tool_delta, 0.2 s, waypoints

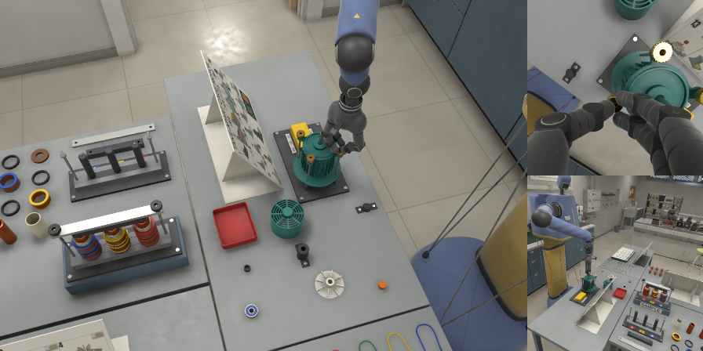R 226 1155 876, 1 100 1, -79 0 61, 0, tips 0 -12 175, 15 10 178, -15 8 177. Base. Camera 1357, 0 83 56, 100 0 0

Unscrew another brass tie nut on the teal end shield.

R501500501500501463500t500507497i500492496m500494497 B500500500
